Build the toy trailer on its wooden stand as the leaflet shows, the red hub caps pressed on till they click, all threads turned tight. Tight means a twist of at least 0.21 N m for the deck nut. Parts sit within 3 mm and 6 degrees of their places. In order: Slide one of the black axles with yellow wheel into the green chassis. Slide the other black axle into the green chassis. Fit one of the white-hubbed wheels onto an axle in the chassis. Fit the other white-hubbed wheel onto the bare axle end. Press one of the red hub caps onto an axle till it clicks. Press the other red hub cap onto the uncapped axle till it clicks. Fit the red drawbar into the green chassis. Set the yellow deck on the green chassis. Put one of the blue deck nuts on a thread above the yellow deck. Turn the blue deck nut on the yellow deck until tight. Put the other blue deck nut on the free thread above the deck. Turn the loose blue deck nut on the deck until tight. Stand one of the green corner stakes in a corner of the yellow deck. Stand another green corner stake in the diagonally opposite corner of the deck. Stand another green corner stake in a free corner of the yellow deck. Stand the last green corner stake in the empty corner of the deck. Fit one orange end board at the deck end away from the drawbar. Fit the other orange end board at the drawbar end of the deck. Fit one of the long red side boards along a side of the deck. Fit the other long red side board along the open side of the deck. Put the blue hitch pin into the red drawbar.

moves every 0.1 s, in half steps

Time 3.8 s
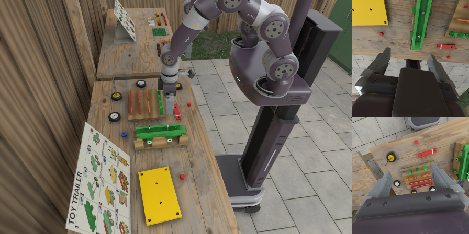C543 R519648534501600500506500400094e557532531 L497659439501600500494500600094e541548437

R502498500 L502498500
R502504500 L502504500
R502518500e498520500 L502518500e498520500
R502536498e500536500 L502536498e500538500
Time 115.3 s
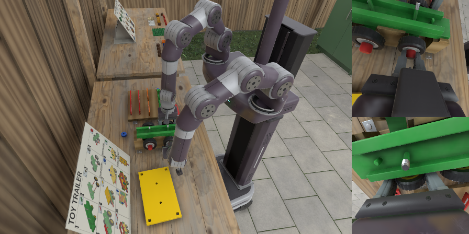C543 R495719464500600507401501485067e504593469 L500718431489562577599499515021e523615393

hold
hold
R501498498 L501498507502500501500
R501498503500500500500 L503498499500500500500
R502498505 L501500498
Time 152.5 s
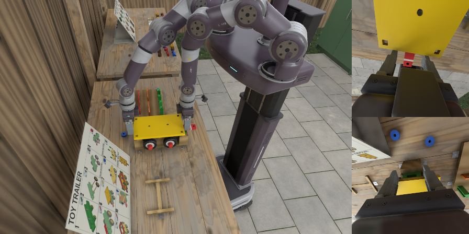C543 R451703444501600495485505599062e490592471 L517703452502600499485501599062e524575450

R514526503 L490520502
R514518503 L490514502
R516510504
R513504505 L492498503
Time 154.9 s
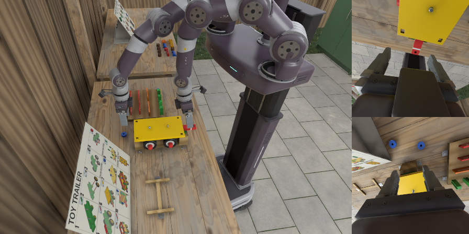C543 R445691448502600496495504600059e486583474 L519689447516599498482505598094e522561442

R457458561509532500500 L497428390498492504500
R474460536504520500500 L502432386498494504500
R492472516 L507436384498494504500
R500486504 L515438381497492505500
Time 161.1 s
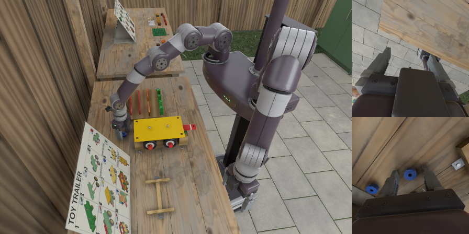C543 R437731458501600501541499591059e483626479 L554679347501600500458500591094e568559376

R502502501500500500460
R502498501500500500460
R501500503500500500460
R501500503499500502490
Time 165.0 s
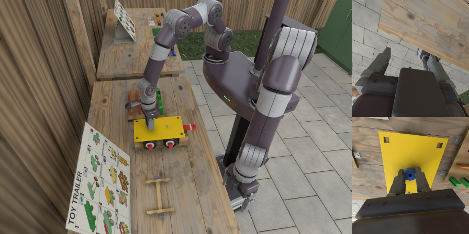C543 R474699446500600501458499591028e503583470 L554679346501600500458500591094e568559375

R499508502
R501508503
hold
hold
R504508502
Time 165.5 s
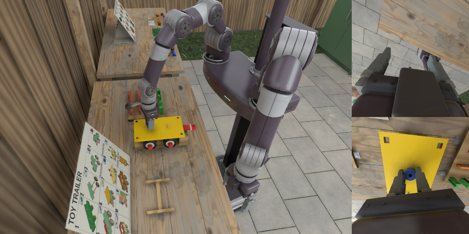C543 R474699446500600501458499591028e503584470 L555679347500600500458500591094e568559375

hold
R505508503
R504508505
R502508505
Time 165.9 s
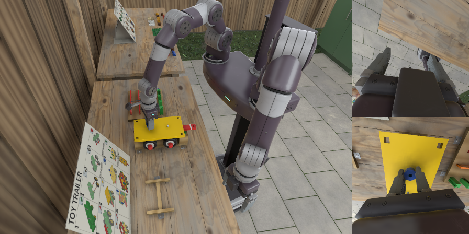C543 R474699446500600501458499591028e503584470 L555679346501600500458500591094e568559375

hold
R500508504
R498508504
R499508502
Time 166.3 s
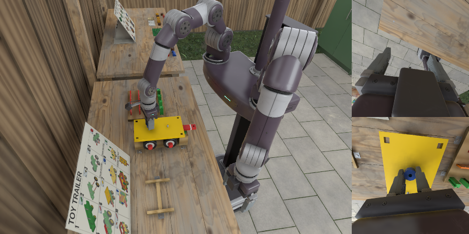C543 R473699446500600501457499590028e503584470 L555679346500600500458500591094e568559375

R500508500
hold
R503508499
R504508502
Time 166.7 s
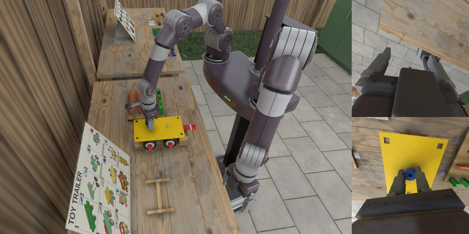C543 R473699446500600501458499591028e503584470 L555679347500600500458500591094e568559375

R505508503
hold
R503508504
hold
hold
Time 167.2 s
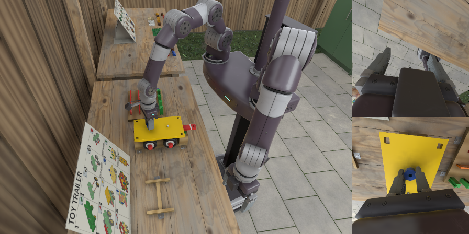C543 R473699446500600501457499591028e503584470 L555679347500600500458500591094e568559375

R503500504
R503494504
R501492503
R496494503
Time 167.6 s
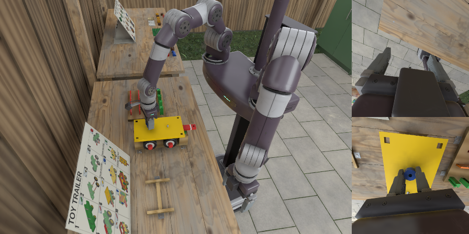C543 R473699446500600501458499591028e503583470 L554679346501600501458500591094e568559375

R498498504 L503498504
R501502503
R501504503
R501506503
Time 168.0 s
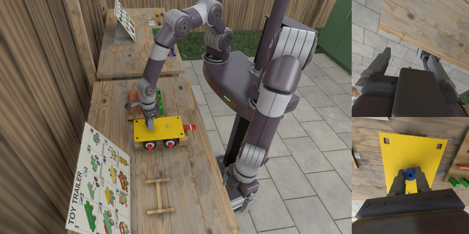C543 R473699446500600501458499591028e503584470 L554679347501600500458500591094e568559375

R501506503
R501506503
hold
hold
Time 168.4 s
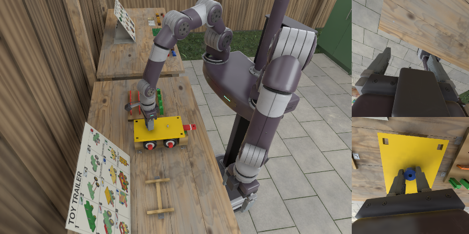C543 R473700446500600501458499591028e502585470 L554679346501600500458500591094e568559375

hold
R502504501
R502508501
hold
R501502503499508502500
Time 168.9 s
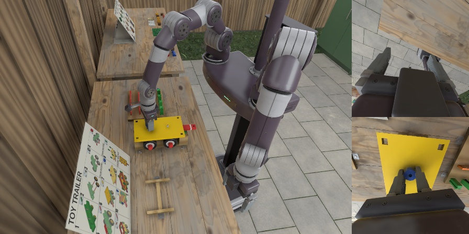C543 R473701446500600501458499591028e502586470 L555679347501600500458500591094e568559375

R501502503500546500500
R501502503498588499500
R501502503498612499500
R501502503500616500500
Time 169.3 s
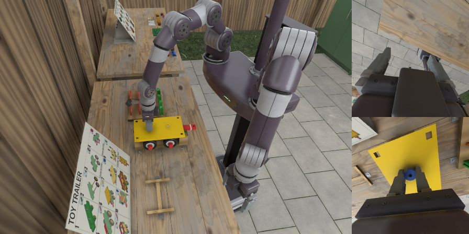C543 R473701446501600501508499600028e502586470 L555679346500600501458500591094e568559375

R499502502500618500500
R499502502498618499500
R499502502498618499500
R499502502498616499500e504506505 Le498500499
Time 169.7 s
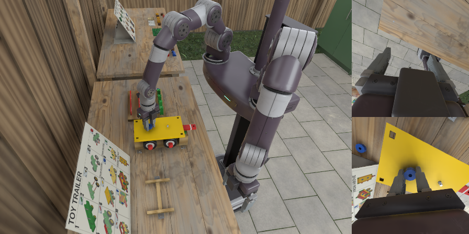C543 R473701446501600500573499569028e502586469 L555679347500600500458500591094e568559375

R499502502498618499500
R499502502498618499500
R501502503498616499500
R500502504497616501500
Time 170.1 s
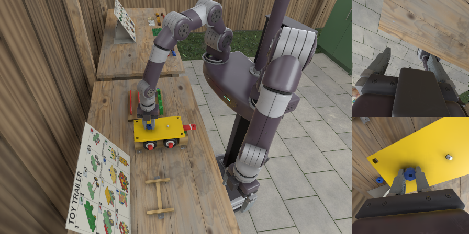C543 R473701446501600500598499483028e502586470 L555679346500600500458500591094e568559375

R500502504497618501500
R500502504498618499500
R501502503498618499500
R501502503498618499500
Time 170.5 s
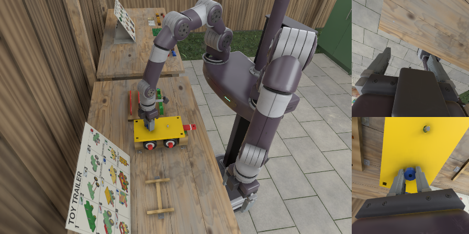C543 R473702446500600500562500421028e502586470 L555679346500600501458500591094e568559375

R501502503498618499500
R501502503498616499500
R501502503498616499500
R501502503498618499500
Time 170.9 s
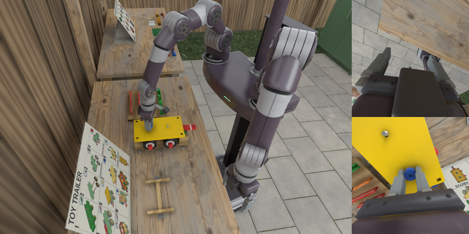C543 R473702446500600501473500404028e502586470 L555679346500600500458500591094e568559375

R501502503497618501500
R501502503497618501500
R501502503497616501500
R501502503497616501500
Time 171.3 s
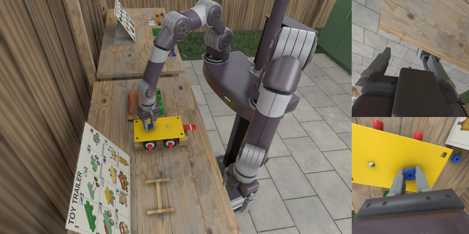C543 R473702446500600501411500455028e502586469 L554679346501600501458500591094e568559375

R501502503497618501500
R502502501497618501500
R502502501497618501500
R502502501497610501500
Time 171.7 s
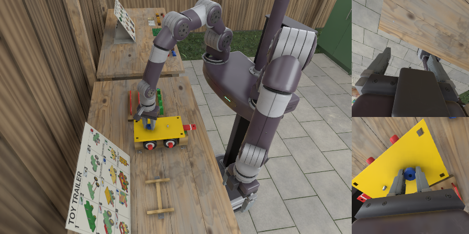C543 R473702446500600501404500527028e502586469 L554679347501600500458500591094e568559375

R502502501499570502500
R501502503499528502500
hold
hold
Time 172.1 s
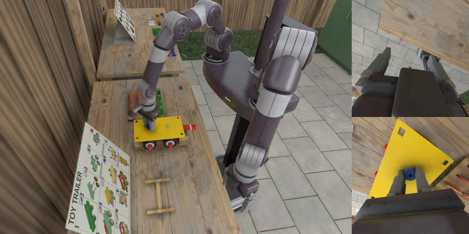C543 R473702446500600501422500563028e502586469 L554679347501600500458500591094e568559375

R501502503500502500514
hold
R501502503499500502500
hold
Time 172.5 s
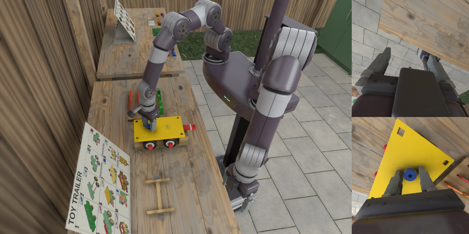C543 R473702447500600501423500564042e502586469 L554679346501600501458500591094e568559375

R502496501499474502500
R502496501500428500500e504504505 Le498500499
R499496502500394500500
R499498502500382500500
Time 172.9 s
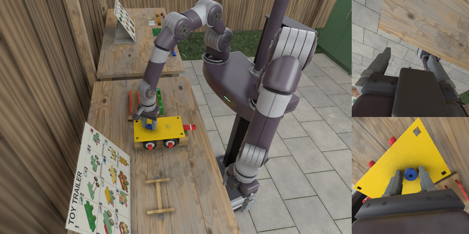C543 R473702446500600501406500535042e503586470 L555679347501600501458500591094e568559375

R501498503500378500500
R501500503500378500500
R501498503499380502500
R501498503499380502500
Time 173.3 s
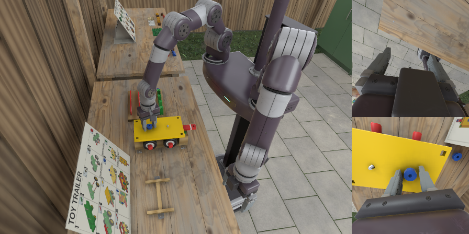C543 R473702446499600500419500442042e503586470 L554679346501600501458500591094e568559375

R501498503500380500500
R501500503502380501500
R501500503502378501500
R502498501500378500500
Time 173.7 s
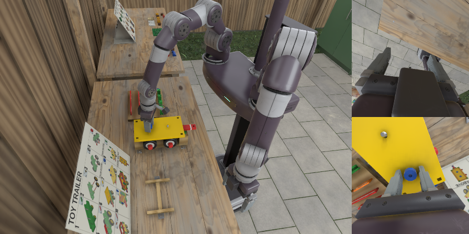C543 R473702446499600500492500400042e502586470 L554679347501600501458500591094e568559375

R502498501500380500500
R501498503500380500500
R501498503500380500500
R501498503499380502500
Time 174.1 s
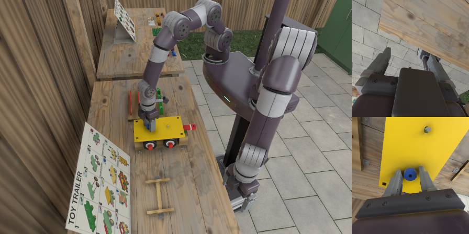C543 R473702446500600500563499422042e502586470 L554679347501600501458500591094e568559375

R501498503499380502500
R501498503501378503500
R501498503502378501500
R502500501502378501500
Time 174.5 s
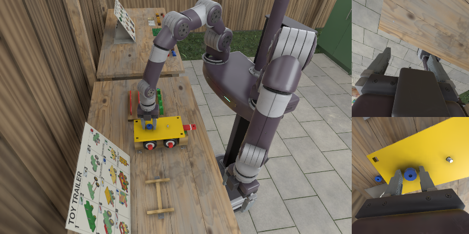C543 R473702446501600500600500509042e502586470 L554679347501600501458500591094e568559375

R501500503500380500500
R501498503499380502500
R501498503499380502500
R501498503500378500500
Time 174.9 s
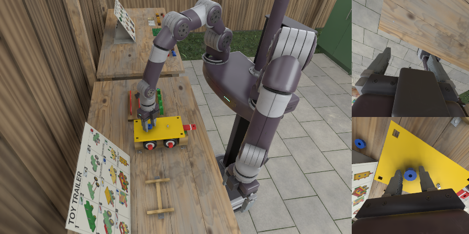C543 R473702446500600500558500582042e502586470 L554679347501600501458500591094e568559375

R501498503500378500500
R501498503499380502500
R501500503499406502500
R501500503500452500500
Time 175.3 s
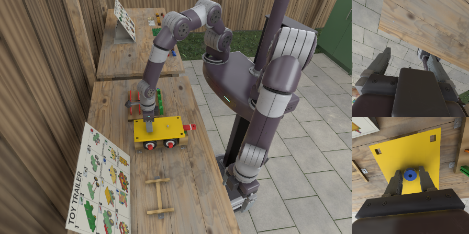C543 R473702446500600500487500599042e502586470 L554679346501600501458500591094e568559375

R501498503500486500460
R501498503500500500460
R501498503500500500463
hold
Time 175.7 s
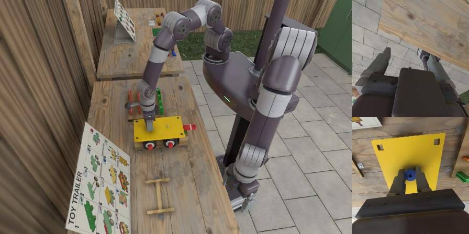C543 R473702446501600501475500597028e502586470 L554679346501600501458500591094e568559375

R501498503500526500500
R502498501500574500500
R502498501500608500500
R502498501500618500500
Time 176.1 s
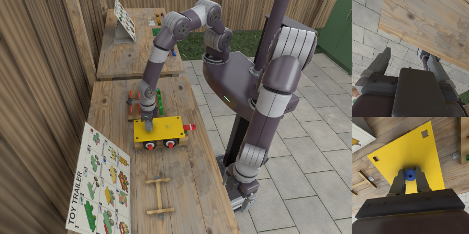C543 R473702446501600501519499598028e502586470 L554679347501600500458500591094e568559375

R501498503498620499500
R501498503498622499500
R502500501500620500500
R502500501500620500500e504506502 Le498500499
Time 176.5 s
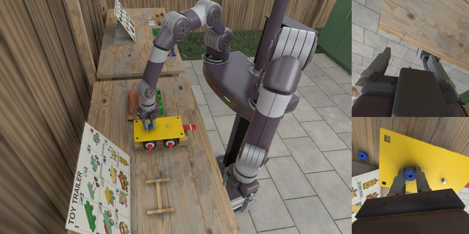C543 R473702446500600501587499550028e502586469 L555679346501600501458500591094e568559375

R502498501498622499500
R501498503498622499500
R501498503498620499500
R501500503498620499500
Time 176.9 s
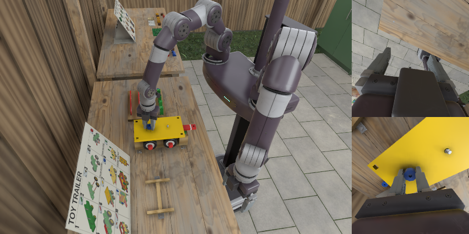C543 R473702446500600500597500476028e502586470 L554679346501600500458500591094e568559375

R501500503498622499500
R501500503497622501500
R501500503497622501500
R501500503497622501500
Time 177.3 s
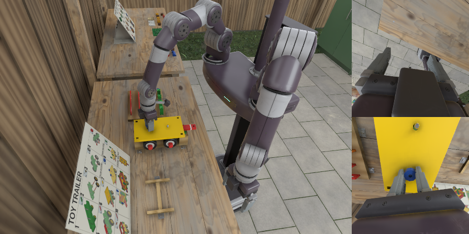C543 R473702446500600500544500410028e502586470 L555679346501600500458500591094e568559375

R501500503498620499500
R501500503498620499500
R501500503497620501500
R501500503497622501500
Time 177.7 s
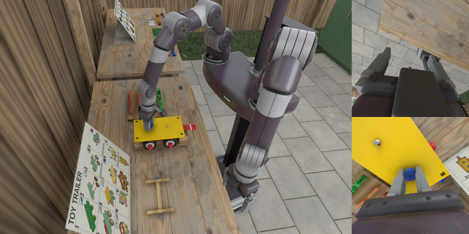C543 R473702446500600501450500413028e502586469 L554679346501600501458500591094e568559375

R501500503497622501500
R501500503497620501500
R501500503497620501500
R501500503499620502500
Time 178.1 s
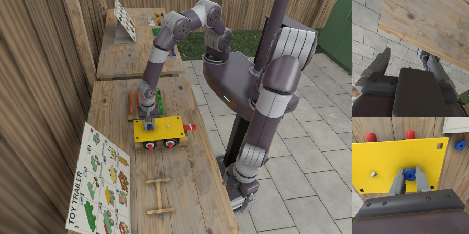C543 R473702446500600501402500482028e502586469 L554679346501600501458500591094e568559375

R501500503499622502500
R501500503499622502500
R501500503499594502500
R501500503499548502500
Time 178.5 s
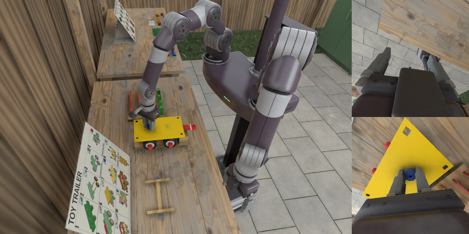C543 R473702446500600501419500559028e502586469 L554679346501600500458500591094e568559375

hold
R501498503499502502500
hold
R501500503499500502514
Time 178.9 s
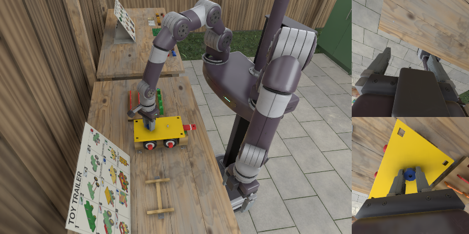C543 R473702446500600501423500564028e502586469 L554679346501600501458500591094e568559375

hold
hold
hold
hold
R500498500500470500500
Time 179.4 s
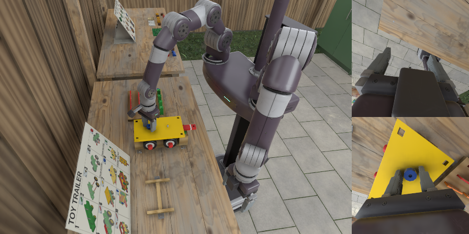C543 R473702446500600501423499564042e502586469 L554679347501600501458500591094e568559375

R502498501500422500500
R501498503500390500500
R501498503500380500500e504504505 Le498500499
R501498503500380500500
